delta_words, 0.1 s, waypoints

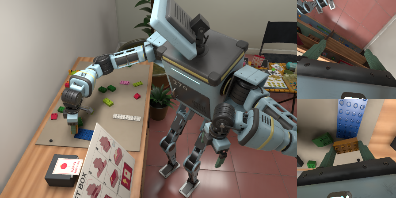R -376 900 752, -15 99 -3, 19 0 -98, 62. L 259 758 509, -1 100 0, 27 0 -96, 110. Base. Camera 963, 1 68 73, 100 -1 0

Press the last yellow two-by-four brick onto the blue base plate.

R right 15 near 3 cw 9 close 10 L right 0 B500500500
